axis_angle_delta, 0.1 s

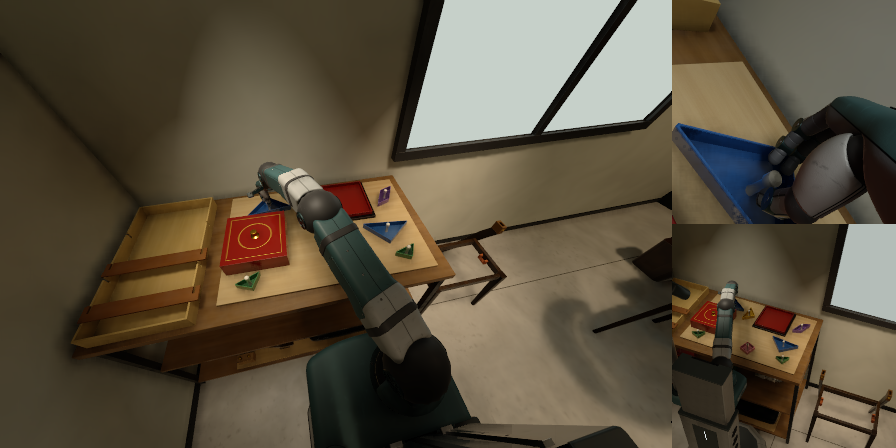R 780 291 66, 0 0 -100, 93 36 0, 24, tips 15 28 124, 23 66 125, 6 66 125. Base. Camera 16 156 731, 64 -14 -75, -22 -98 0

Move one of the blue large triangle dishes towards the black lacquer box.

position: 0.0 0.0 -0.1; rotation: -0.18 -0.89 -0.43 0.1; gripper: 2.3; thumb: 0.0 0.0 0.0; index: 0.1 0.0 0.0; middle: 0.0 0.0 0.0
base: 0.0 0.0 0.0
